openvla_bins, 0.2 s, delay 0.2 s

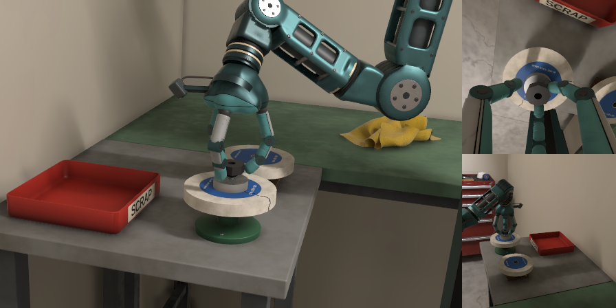R 2 16 986, -6 95 31, 43 -26 87, 47, tips 0 -41 152, 23 13 152, -23 13 152. Base. Camera 434, 6 -95 -31

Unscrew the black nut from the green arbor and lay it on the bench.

128 128 128 128 128 128 31 128 137 123 117 121 119 139 122 119 128 128 128
